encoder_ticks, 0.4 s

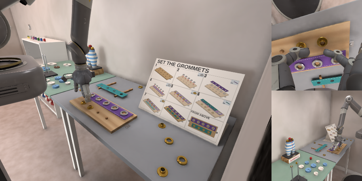R joints 1 44 34 136 -85 27 15, 360 185 50, 1 0 -100, 16 99 0, 36, tips 0 -31 158, 30 123 159, 0 28 160, -30 113 167. Torso joints 863. Camera 108 -553 435, 59 70 -41, 77 -64 1
2059,2548,2431,3596,1077,2353,2216,36,0,-31,158,30,123,159,0,28,160,-30,113,167,863

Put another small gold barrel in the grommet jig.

2226,2543,2423,3583,1130,2347,1912,36,0,-31,158,30,126,156,0,28,160,-30,119,162,864
